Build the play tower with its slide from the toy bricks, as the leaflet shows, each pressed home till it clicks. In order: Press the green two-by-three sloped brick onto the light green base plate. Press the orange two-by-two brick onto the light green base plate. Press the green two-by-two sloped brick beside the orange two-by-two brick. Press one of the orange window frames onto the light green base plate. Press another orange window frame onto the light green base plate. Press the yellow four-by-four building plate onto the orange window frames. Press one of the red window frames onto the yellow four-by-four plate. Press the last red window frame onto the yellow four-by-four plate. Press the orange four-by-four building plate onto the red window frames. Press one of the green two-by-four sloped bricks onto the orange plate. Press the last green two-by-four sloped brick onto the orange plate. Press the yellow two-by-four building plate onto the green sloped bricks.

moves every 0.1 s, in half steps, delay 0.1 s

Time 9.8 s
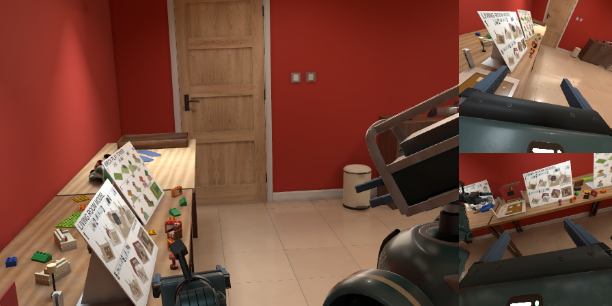C512 R581597539404528497496500600110e677643529 L473609460484523596599497517110e498662373

hold
R500496500 L500496500
R500488500e500488500 L500488500e500488500
R500478500e499478498 L500478500e503478501
R500466500e499466498 L500466500e503466501
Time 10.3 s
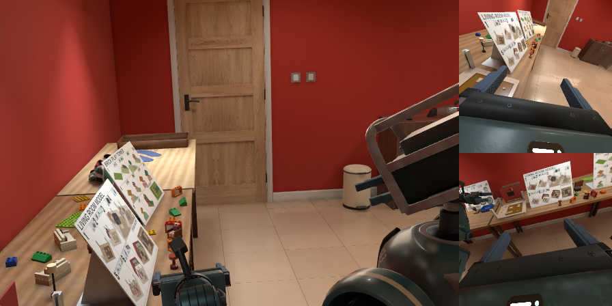C512 R581595539404528497496500600110e677642530 L472607460484523596599497517110e498661373

R500458500e500456500 L500456500e497456499
R500446500e502446506 L500446500e492448498
R500448500e501448504 L500448500e493450500
R500452500e499452503 L500452500e496454501
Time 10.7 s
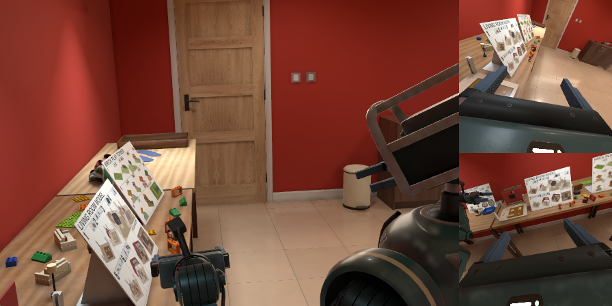C512 R581584539404528497496500600110e677631530 L472596460484523596599497517110e497649373

R500456500e500456500 L500456500e498456501
R500458500e500458500 L500460500e502458499
R500458500e500458500 L500458500e502458499
R500456500e500458500 L500456500e500456500
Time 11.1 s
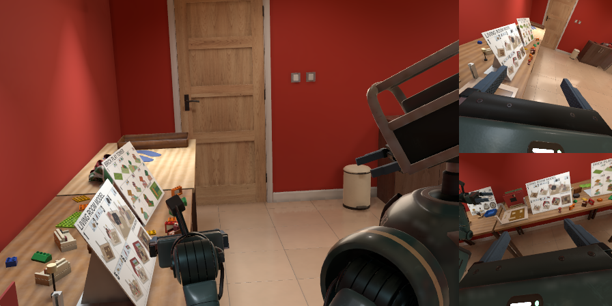C512 R581576539404528497496500600110e677624530 L472589460484523596599497517110e497642373

R500458500e499460498 L500458500e501458502
R500458500e499458498 L500458500e503458501
R500456500e500454500 L500454500e500456500
R500454500e500454500 L500454500e499454498
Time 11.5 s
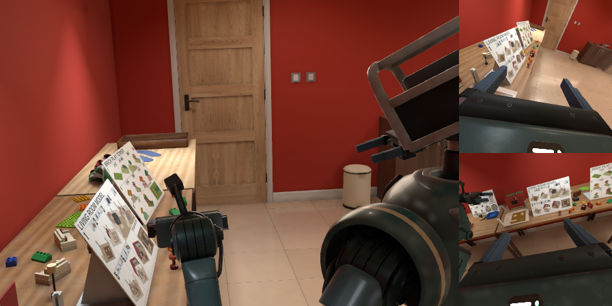C512 R581566539404529497496500600110e677612530 L472578460484523596599497517110e497631373

R500456500e500456500 L500458500e502456499
R500458500e500458500 L500458500e503458501
R500458500e501458497 L500458500e501458502
R500456500e500456500 L500454500e500456500
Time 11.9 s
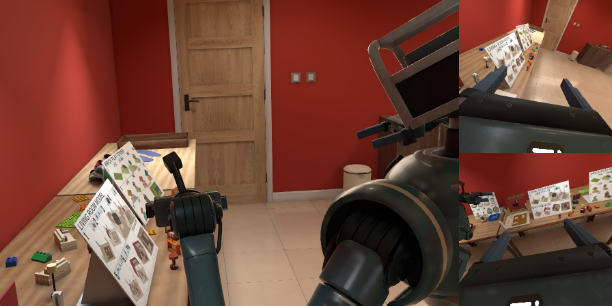C512 R581557539404528497496500600110e677603530 L472569460484523596599497517110e497622373

R500456500e500456500 L500456500e500456500
R500462500e499462498 L500460500e504460499
R500472500e499470491 L500472500e512468499
R499484498e498482494 L500484500e510482501
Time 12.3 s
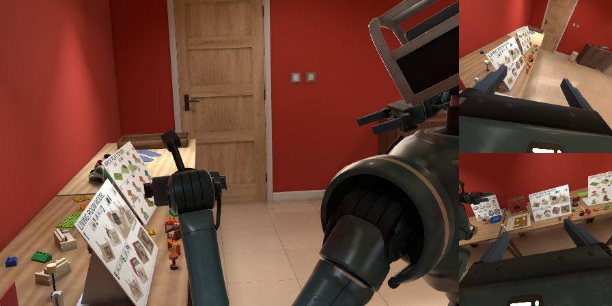C512 R581550539404528497496500600110e677597530 L472562460484523596599497517110e497615373

L500494500
R500498500
hold
hold
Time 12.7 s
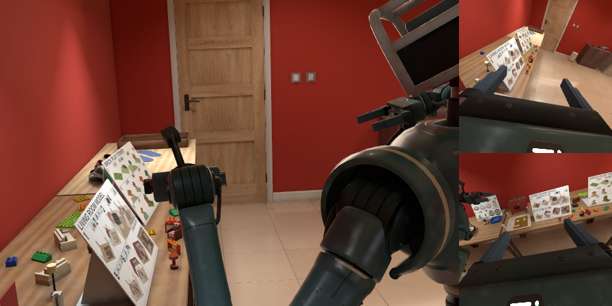C512 R581548539404528497496500600110e677595529 L472560460484523596599497517110e499613374

hold
B501500500
B504498500
B509496501
B514493501
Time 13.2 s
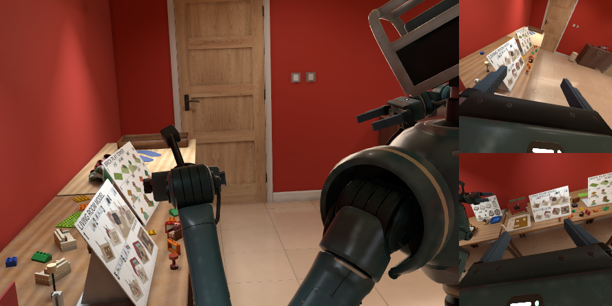C512 R581548539404528497496500600110e676594530 L472560461484522596599497517110e498613374

B519491501
B525488502
B531485503
B535483503
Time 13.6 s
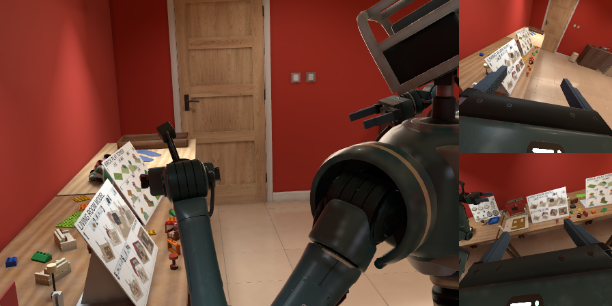C512 R577548548404528496496500600110e673594538 L469560469484522596598497517110e496613382

B539481503
B544479503
B548477503
B552476503
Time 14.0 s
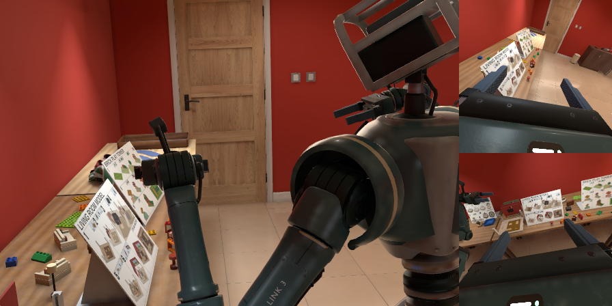C512 R570548566404528495495500600110e667594556 L462560486483522596598497518110e490613397

B555474504
B558473505
B561471505
B564470505
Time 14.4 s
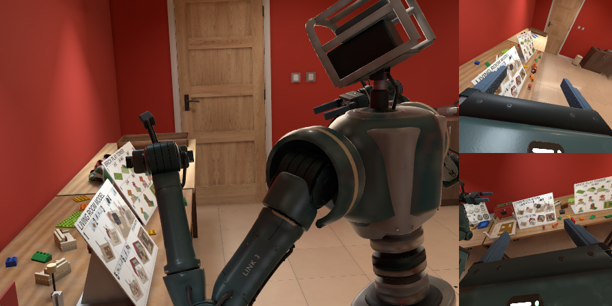C512 R558548593404528494494500600110e654594587 L452560512482522596598497520110e480613426

B566469505
B567468505
R500500500 B568467505
B570467505
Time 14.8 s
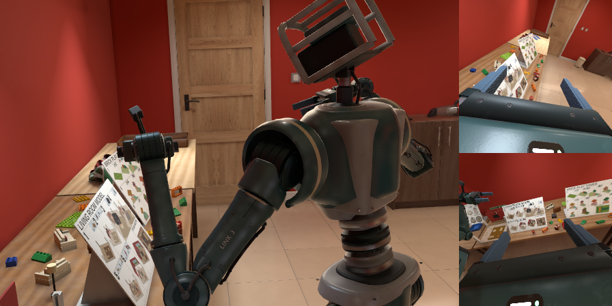C512 R547548618404528493492500600110e645594609 L442560536480522595598497521110e472613447

B570467505
B569467505
B569467505
B568468505
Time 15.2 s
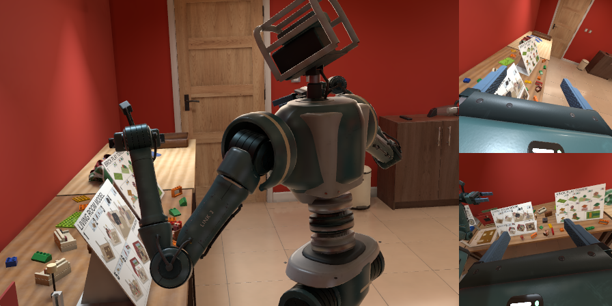C512 R534548648405528491491500600110e631594641 L429560564479523595597497522110e461613476

B567469505
B565469505
B564470505
B561471504
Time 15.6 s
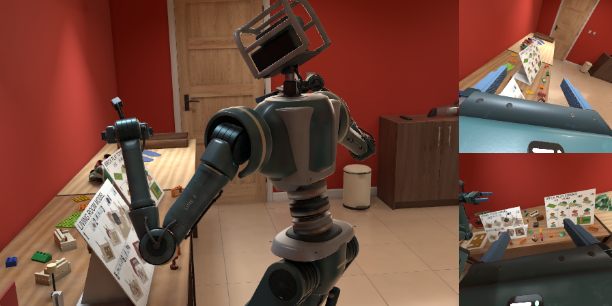C512 R519548680405528490489500599110e615594677 L416560594477523595597497524110e448613509

B558472504
B555474504
B551476504
B547478503
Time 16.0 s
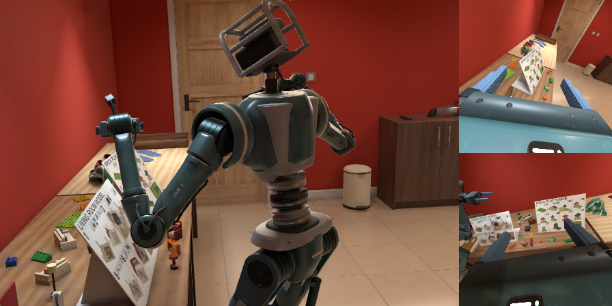C512 R507548703405528489488500599110e603594702 L405560616476523595597497525110e438613532

B543480503
B538482503
B534484503
B529486502
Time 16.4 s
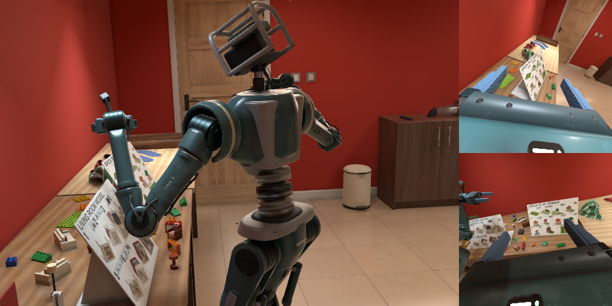C512 R500548718405529488487500599110e597594715 L398560630476523594597497526110e433613544

B524488502
B518491501
B513494501
B508496501
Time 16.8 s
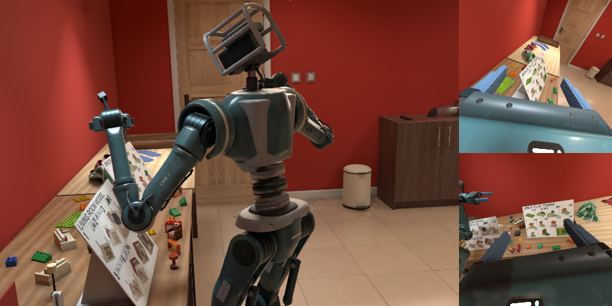C512 R495548728405528487487500599110e591594727 L394560639475523594596497526110e428613555

hold
hold
hold
hold
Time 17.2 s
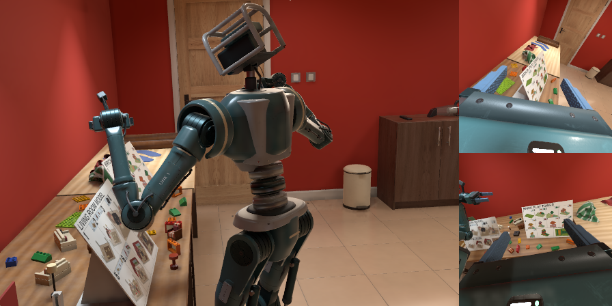C512 R494548728405528487487500599110e590594728 L394560640475522594596497526110e428613556

hold
hold
hold
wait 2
R496506502497500499500
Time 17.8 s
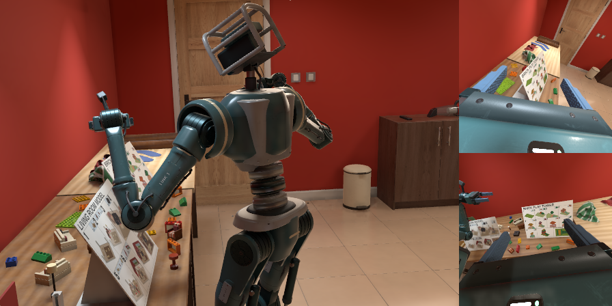C512 R494548728405528487487500599110e590594728 L394560640475523594596497526110e428613556

R494512506494502497500e496504500
R491520509492504493500e490508503
R485526510488504490500e489510506
R481534512485504490500e487510505
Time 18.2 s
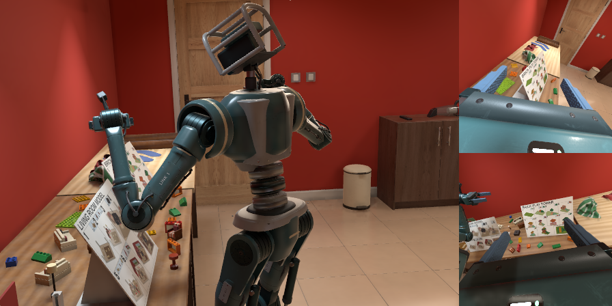C512 R493551730406531488488505599110e589595729 L394560640475523594596497526110e428613556

R477544512482506487500e484514504
R475550513478508484500e480516504
R470558511477508483500e473518505
R466564509478508480500e472518506
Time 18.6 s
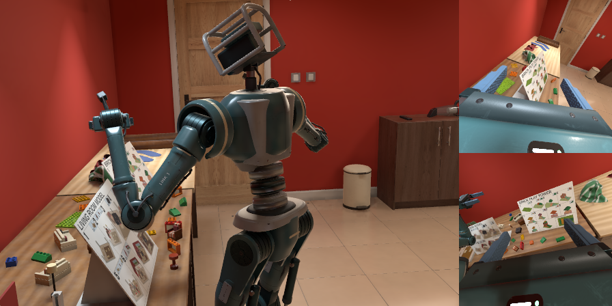C512 R487562733409540487495521598110e584599730 L394560640475523594596497526110e428613556

R463572504476510476500e468518508
R462576500475510475500e466518509
R459580495476510472500e462518509
R459584490477512469500e458516511
